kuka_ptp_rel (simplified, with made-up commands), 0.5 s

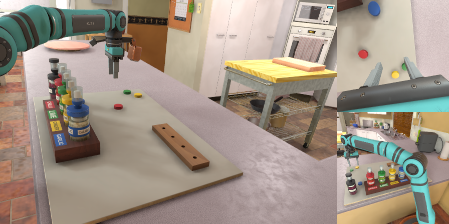R joints -43 15 75 0 91 39, 600 511 128, -1 0 -100, -7 100 0, 57. Camera 345 -563 432, 42 82 -40, 90 -42 9

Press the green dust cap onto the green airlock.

PTP_REL {A1 1.07, A2 7.05, A3 -4.70, A4 0.00, A5 -2.41, A6 -1.07}
